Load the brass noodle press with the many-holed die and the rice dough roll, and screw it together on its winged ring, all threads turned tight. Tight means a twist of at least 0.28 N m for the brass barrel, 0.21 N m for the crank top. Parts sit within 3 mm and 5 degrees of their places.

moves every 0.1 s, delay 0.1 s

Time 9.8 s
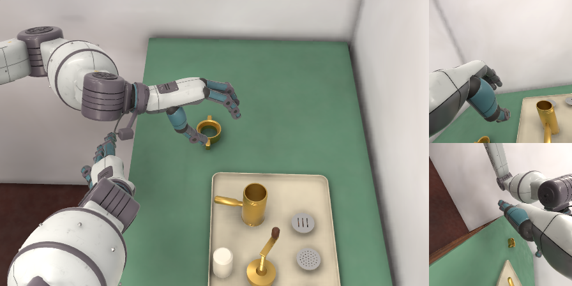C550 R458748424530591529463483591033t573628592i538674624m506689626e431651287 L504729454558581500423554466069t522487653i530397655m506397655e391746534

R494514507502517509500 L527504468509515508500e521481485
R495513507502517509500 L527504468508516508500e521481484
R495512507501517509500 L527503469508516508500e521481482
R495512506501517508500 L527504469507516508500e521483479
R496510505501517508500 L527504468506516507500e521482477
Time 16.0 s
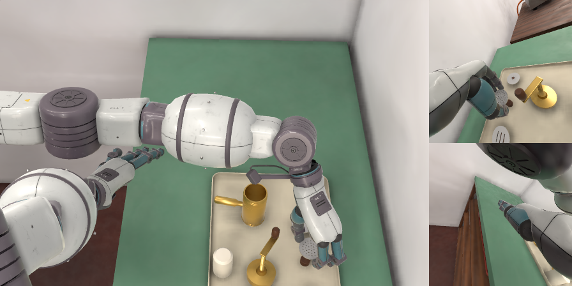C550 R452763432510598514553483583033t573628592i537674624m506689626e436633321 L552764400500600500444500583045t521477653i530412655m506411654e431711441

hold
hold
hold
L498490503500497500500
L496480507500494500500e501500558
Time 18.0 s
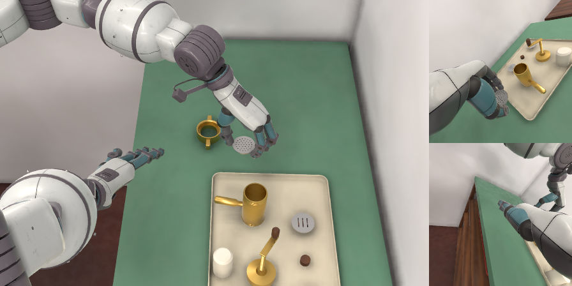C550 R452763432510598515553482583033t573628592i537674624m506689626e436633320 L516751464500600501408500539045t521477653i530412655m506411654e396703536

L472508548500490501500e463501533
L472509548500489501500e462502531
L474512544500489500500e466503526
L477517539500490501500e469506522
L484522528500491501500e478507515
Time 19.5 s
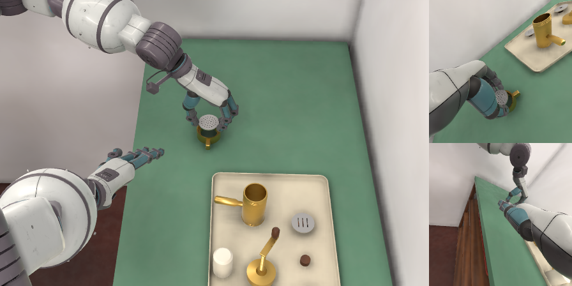C550 R452763432510598514554483583033t573628592i537674624m506689626e436633321 L499770492500600501401500513045t521477653i530412655m506411654e374711554

L500509500
L500505500
Lm501502500
hold
hold
L501504500
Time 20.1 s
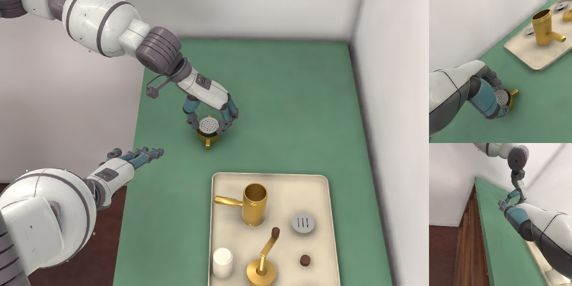C550 R452763432510598514553483583033t573628592i537674624m506689626e436633321 L499772492501600501401501513045t521477654i530413655m506412653e374712554

L502504499e503497498
hold
hold
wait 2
Lt500494499i499503499m500500501
Lt500499500i500501500m500501500
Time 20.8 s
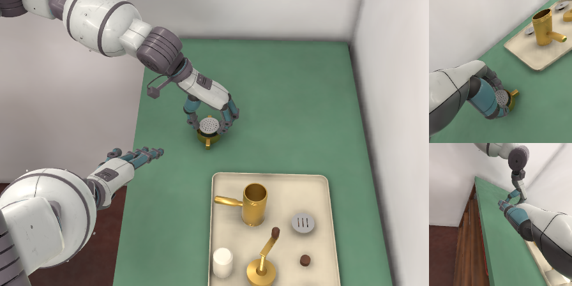C550 R452763432510598514553483583033t573628592i537674624m506689626e436633321 L499772492501600501401500513045t521478654i530413655m506412653e374711553

Lt500501500i500499500m500499500
hold
Lt500501500i500498500m500498501
Li500498500m500497501
Lt500504500i500494500m500492501
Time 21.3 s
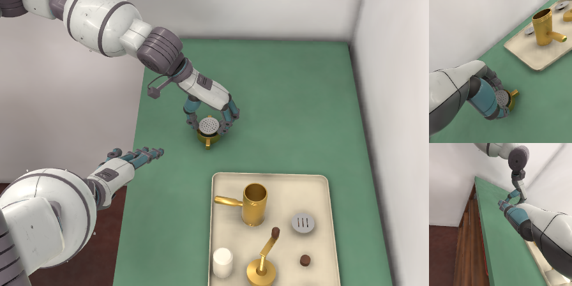C550 R452763432510598514553483583033t573628592i537674624m506689626e436633321 L499772492500600501401500513048t521481654i530411655m506412653e374711553

L500502498t501507500i500489500m500486502
L501494489499504500500t501509499i500489500m500482502
R500500500 L502483478499509498500t501506499m500493501
L502479466500514497500t500500499m500499500
L502482457500517496500t500497500m500503500e514496491
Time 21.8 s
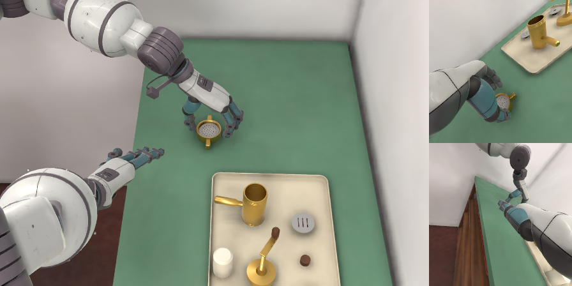C550 R452763432510598514554483583033t573628592i537674624m506689626e436633321 L500768486502600500402502522071t522489653i530399655m506397655e377710552

L503485453499519496500e515497490
L503485452499519496500m500501500e516499489
L503485452500519495500t500499500e518500487
L502486451500519495500e520501485
L503485451500519495500e520501484
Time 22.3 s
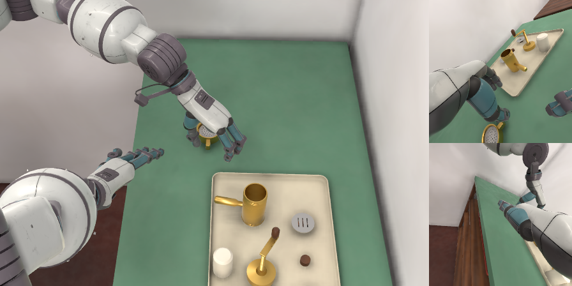C550 R452763432510598514554483583033t573628592i537674624m506689626e436633321 L501760463509600499414508550067t522486653i530399655m506399655e384709547

L503485452501519495500e523501481
L503486452501519495500e523501480
L502486451501519496500e524502478
L503485451501519495500e524501476
L503486452502519495500
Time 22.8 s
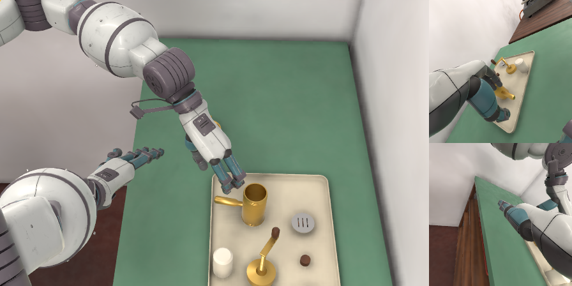C550 R452763432510598514554483583033t573628592i538674624m506689626e436633321 L503752437517598496438514577067t522486653i530399655m506399655e396709537

L503486452502518495500
L502488451503518495500
L503491450503518494500e525501468
L503498451503518494500e524502467
L502509458503518494500e521509469
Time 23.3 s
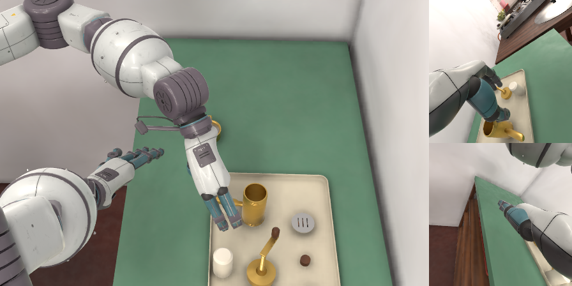C550 R452763432510598514554483583033t573628592i538674624m506689626e436633321 L505746409525596493472514595067t522486653i530399655m506399655e411710517

L501519468504518494500
L501526481503515495500
L500525491502510497500
L500516497501505498500
L500505500501502499500
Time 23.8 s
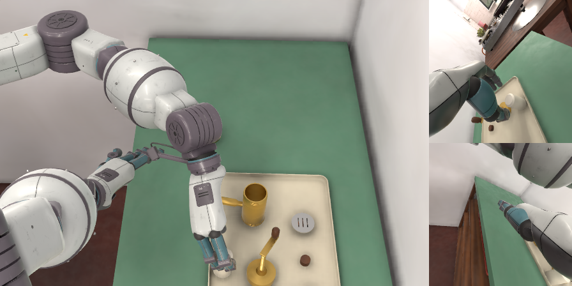C550 R452763432510598514554483583033t573628592i537674624m506689626e436633321 L505756396531595491498510599067t522486653i530399655m506399655e416719509

hold
hold
L499514500t500498500i500502500m500502500
L498526501t500495500i500505500m500505500e498513502
L498529501t500495500m500505500e498514502
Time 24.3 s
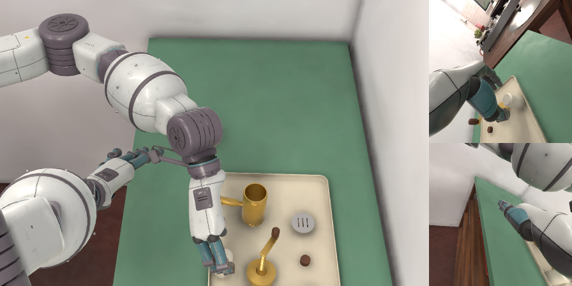C550 R452763432510598515553482583033t573628592i538674624m506689626e436633321 L505760396532594491499509600065t522485653i530400655m506400655e416722509

L500520501t500495500i500505500m500505500e498509502
L499512499t500496500i500505500m500505500e499504501
Lt499496500i500505500m500505500e500501500
Lt499497500i500505500m500505500
Lt500497500i500505500m500505500
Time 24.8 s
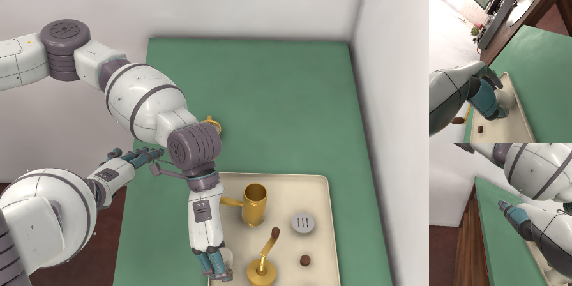C550 R452763432510598514554483583033t573628592i537674624m506689626e436633321 L505767396532594491499509600051t522478653i530407655m506408655e415724510

Lt500496500i500505500m500505500
Lt500496500i500505500m500505500
Lt500496500i500506500m500505500
Lt500496500i500506500m500505500
Lt500501500i500506500m500499500
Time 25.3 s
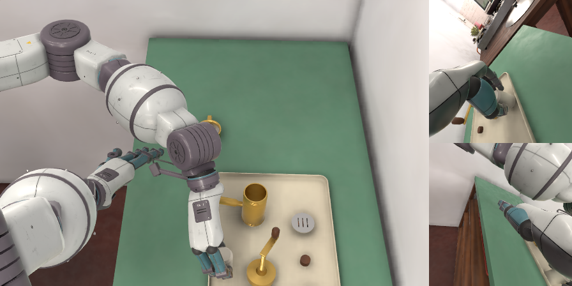C550 R452763432510598514554483583033t573628592i537674624m506689626e436633321 L504767396532594491499509600037t521473653i530416655m506415655e415724510

Lt500499500i500501500m500501500
Lt500494499i500502499m500502499
hold
Lt500495499
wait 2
L500499500t501495500i500503500m500502500
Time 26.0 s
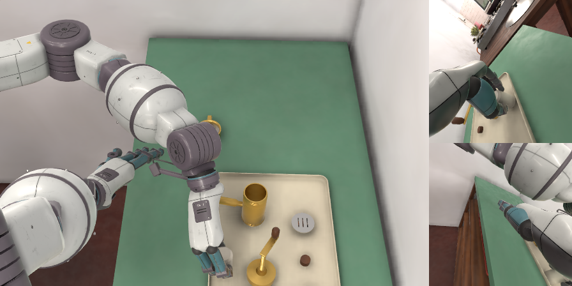C550 R452763432510598514554483583033t573628592i537674624m506689626e436633321 L504767396532594491499509600034t521472653i530418655m506417654e415724510

L500495500
L500490500
L500484500t500494499i500505499m500504499
L500480500
L500478500t500494499
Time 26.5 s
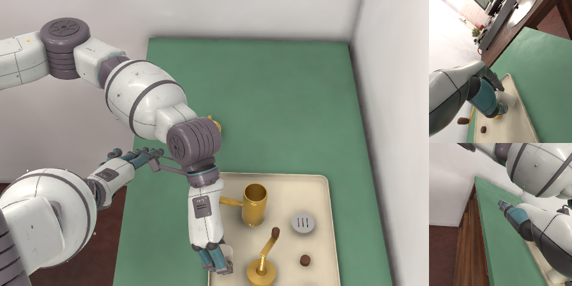C550 R452763432510598514554483583033t573628592i537674624m506689626e436633321 L505762396532594491499509600032t522471653i530419655m506418655e416722510

L500480500t500493499i500505499e501487500
L500488500t500492499
Lm500503499
L500499500
hold
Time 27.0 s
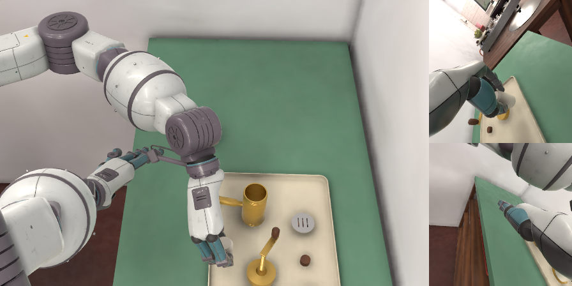C550 R452763432510598514554483583033t573628592i537674624m506689626e436633321 L505756396532594491499509600030t522470653i530420655m506419654e416718509

hold
L500500500
L500493504500498500500
L499481511500496500500
L498473523500494500500
L496475536500493501500e484484525
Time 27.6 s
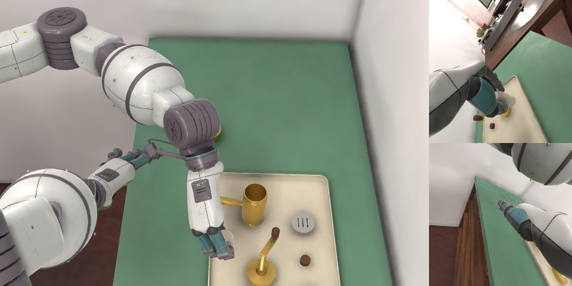C550 R452763432510598515553483583033t573628592i537674624m506689626e436633321 L504749401532594493494509599030t522470653i530420655m506419654e414714513

L496483547500493501500e479489531
L496492552500494501500e475495534
L496501554500494501500e475501533
L496504553500493500500e474503532
L496506553500493500500e474505530
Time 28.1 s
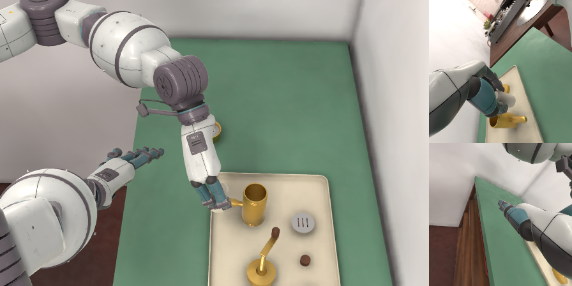C550 R452763432510598515553482583033t573628592i537674624m506689626e436633321 L503746425532595496483509598030t522470653i530420655m506419654e404712527

L496507553500493500500e473504528
L496507553500493501500e473504526
L496507552500493501500e472503525
L496507553500493500500e473504523
L496507553501493500500e472504522
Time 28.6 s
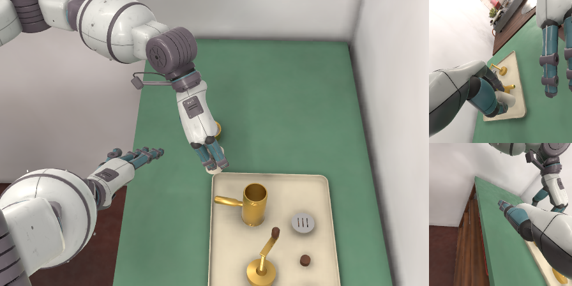C550 R452763432510598515553482583033t573628592i538674624m506689626e436633321 L500750456532595501469510595030t522470653i530420655m506419654e387715544

L496507553501493500500e473504520
L496507553500493500500e473504519
L496506551500493500500e474503517
L496506546501493500500e477503514
L497508538501494500500e481503511
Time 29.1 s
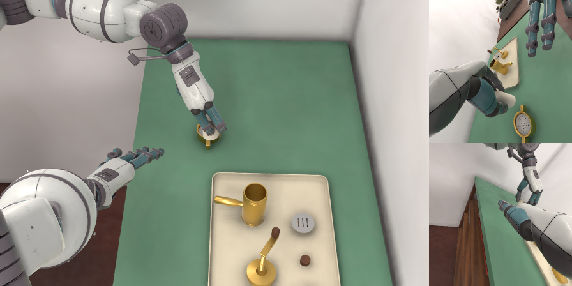C550 R452763432510598515553482583033t573628592i537674624m506689626e436633321 L498753483532595505458509590030t522470653i530420655m506419654e373717554

L498510530500495500500e484504509
L498509520500496500500e489503506
L499504508
hold
hold
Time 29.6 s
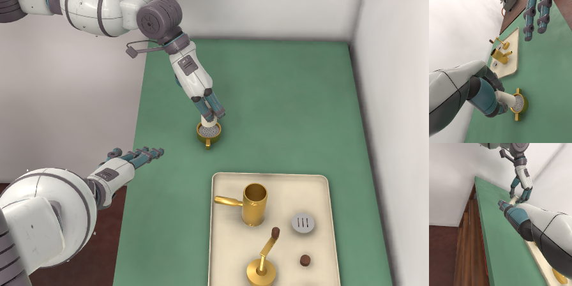C550 R452763432510598514553483583033t573628592i537674624m506689626e436633321 L498757492532595507453510588030t522470653i530420655m506419654e369718557

hold
L499506501
L498512502
L498515502
L500512501
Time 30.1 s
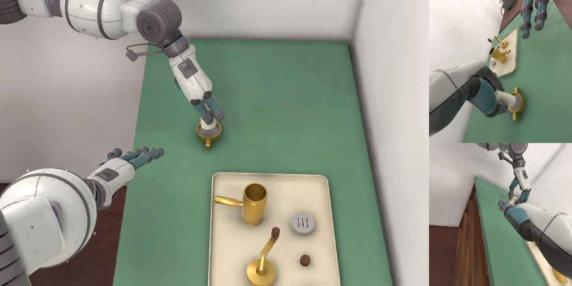C550 R452763432510598514553483583033t573628592i538674624m506689626e436633321 L497761493532595507453509588030t522470653i530420655m506419654e368720557

L500510500
L500507499
L500504500
L500501500
hold
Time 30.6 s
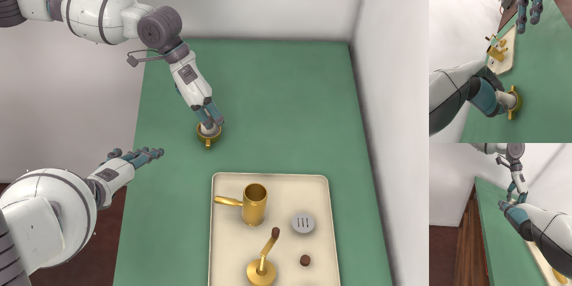C550 R452763432510598514554483583033t573628592i538674624m506689626e436633321 L497764493532595507453509588030t522470653i530420655m506419654e368722557

hold
L500500500t500496499i500502499m500501500
L500501500t499500500i500501500m500501500
Lt500501500i500499500m500499500
Lt500501500i500499500
Lt500501500i500499500m500498500
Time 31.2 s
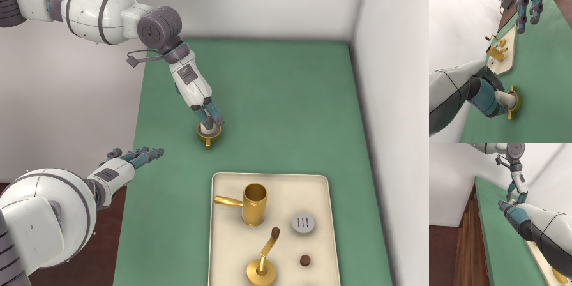C550 R452763432510598514553483583033t573628592i537674624m506689626e436633321 L497764493532595507453509588034t521472653i530419655m506417655e368722557

Lt500501500i500499500
Lt500505500i500494500m500495500
Lt500508500i500487500m500491500
Lt500510500i500487500m500489500
L500497500t500509500i500489500m500489500
L500484499t500509500i499491500m500489500e501490500
L501469498t500510500i499490500m500489500e502483500
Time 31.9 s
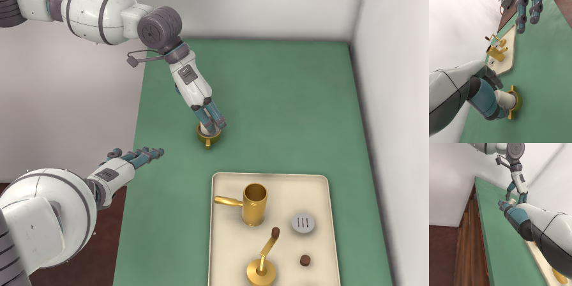C550 R452763432510598514554483583033t573628592i537674624m506689626e436633321 L497764493532595507453509588060t521483654i530403655m506403655e368721557

L502455494498496502500t500511500i500489500m500489500e506476498
L504450489496492504500t500507500e511474495
L509449481496489505500t500502500e518471490
L513455473496489505500e522471486
L517467462496489505500e528474481
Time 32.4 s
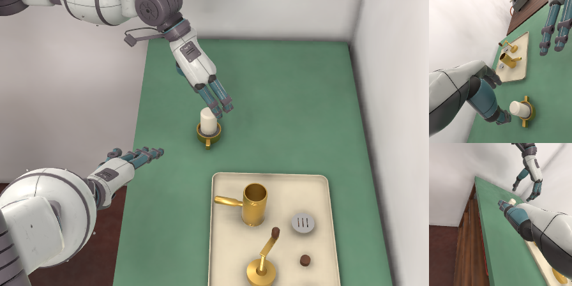C550 R452763432510598514554483583033t573628592i537674624m506689626e436633321 L499742488527596506444511582083t521494654i530391655m506391655e372710555

L520479455496489505500e533478476
L522494450497489505500e535485473
L523503450497489505500e535489471
L522512450497489505500e534493470
L522515451497489505500e533493468
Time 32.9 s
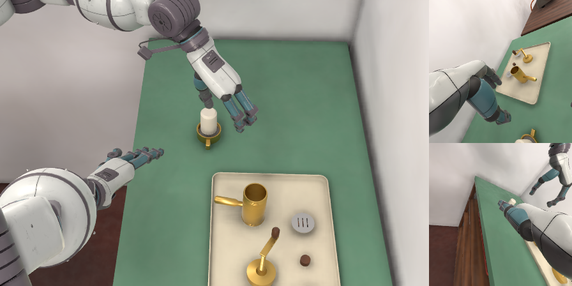C550 R452763432510598514554483583033t573628592i537674624m506689626e436633321 L510734462514599504426508567082t521493654i530391655m506391655e393699538

L522517450497489504500e533496466
L522517451498489504500e532498464
L521517454498489505500e530498463
L519516460498489505500
L514517469499491503500
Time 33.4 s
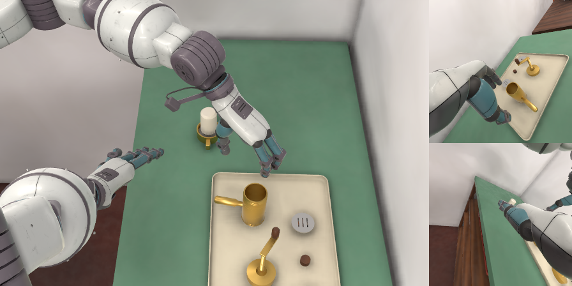C550 R452763432510598514554483583033t573628592i538674624m506689626e436633321 L521742437503600501413502550082t521493654i530391655m506391655e409697519

L510517478499494502500
L505511489
L502505497500499500500
L500500500
hold
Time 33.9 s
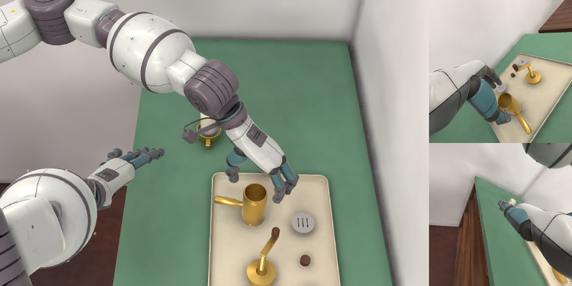C550 R452763432510598514553483583033t573628592i537674624m506689626e436633321 L524748429500600500410499543082t521493654i530391655m506391655e413699513

hold
hold
R505508507e512512502 L500510500t500498500i500502500m500503500
R509517514e524526505 L500519500t500496500i500503500m500505500
R514525519500499501500e532537506 L501523500m500505500e500508502
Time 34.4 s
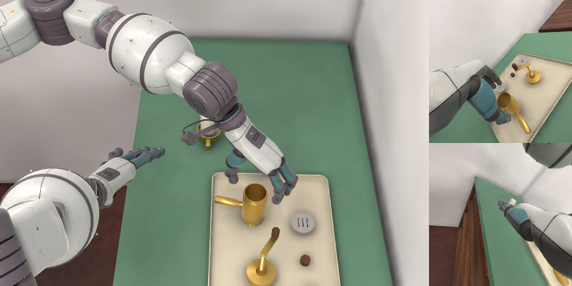C550 R453766434510598514554483583033t573628592i538674624m506689626e441638322 L524751429500600500410500543078t521492654i530392655m506394655e413701514

R516526522e534543505 L501520500t500497500i500503500m500505500
R514525521e533546502 L500515500t500497500i500503500m500505500
R511522518e528547500 L500512500t500497500i500504500m500505500
R510519515501500499500e522541499 L500507500t500497500i500504500m500505500
R510516514e518537498 Lt500497500i500504500m500505500
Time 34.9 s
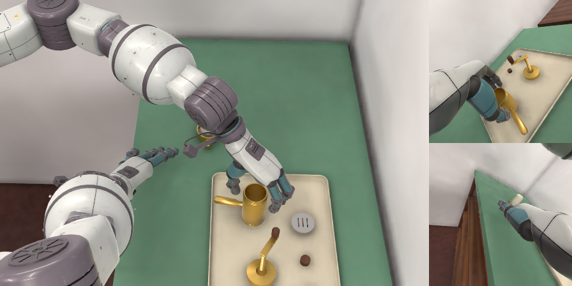C550 R460778445509599514553484583033t573628592i537674624m506689626e456659325 L524759429500600500410500543067t521487654i530397655m506401655e413703514

R510514515e516534499 Lt500497500i500504500m500505500
R512514516e515534501 Lt500496500i500505500m500505500
R514516519e515535505 Lt500496500i500505500m500505500
R515517521e515539505 Lt500496500i500505500m500505500
R516515519e513537501 Lt500496500i500506500m500505500
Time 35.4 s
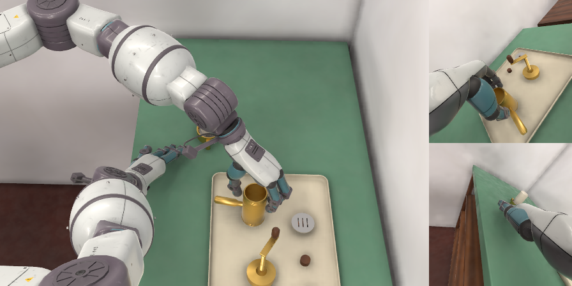C550 R467787454509599514553483583033t573628592i538674624m506689626e464676328 L524759429500600500410500543055t521482654i530405655m506409655e413703514

R516512513e509532499 Lt500496500i500506500m500506500
R514507507e505522497 Lt500495500i500506500m500500499
R511506503i500503495e503516496 Lt500499500i500507500
R510505501i499503496e502513495 Li500507500m500499500
R508506501i499503495m499499502e502510496 Lt500493499i500504499m500503500
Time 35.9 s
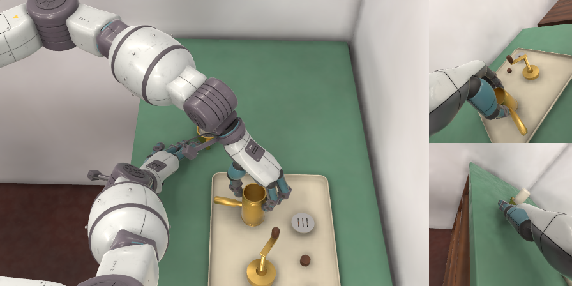C550 R474790458510598516552481583035t573628592i538676622m507691624e466688326 L524759429500600500410500543048t521480654i530413655m506411654e413703514

Ri499502495 Lt501481497i500509497m500506499
Ri499502495m499497503 L500500500t503470493i499515495m500509497
L500495501t503470493i499518495m500509497
Ri500501499m498496504 L500489500t503470493i499520495m500511497
R500502499i500500502m498496505 L500483500
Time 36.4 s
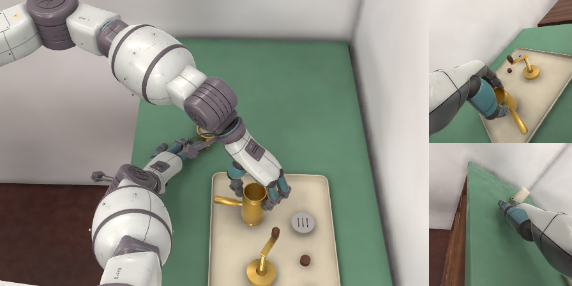C550 R475790458511598516552481583037t573628592i537678617m507692623e467690325 L524757429500600500410500543044t521477653i530413655m505412654e413702514

L500479499
Rm498495506 L501477500
Rm497495507 L500479500
Rm497494507 L500488500
Rm497495506 L500495500
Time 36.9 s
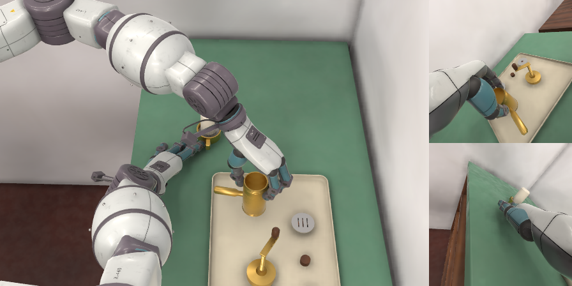C550 R475790458511598516552480583036t573628592i537678619m507691624e467690325 L524747429500600500410500543043t521477653i530413655m505413654e413698513

Rm497494506
hold
Rm497495506 L500499501500499500500
Rm497494507 L498497506500492500500
L495495513500485500500
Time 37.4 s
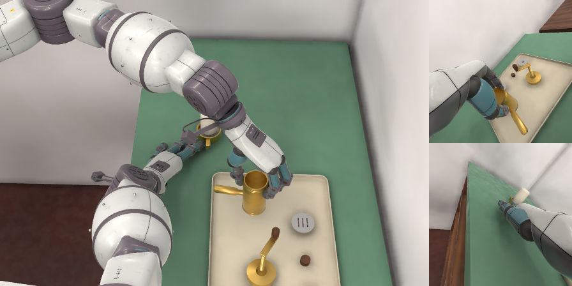C550 R475790458511598516552480583036t573628592i537678619m507691624e467690325 L524747430500600500408500539043t521477653i530413655m505413654e412698514

Rm497494506 L493493519500481500500
Rm497494506 L492493522500480500500
Rm497493507 L491491524500481500500e489482511
L491491525500481500500
Rm497493508 L490491526501481501500
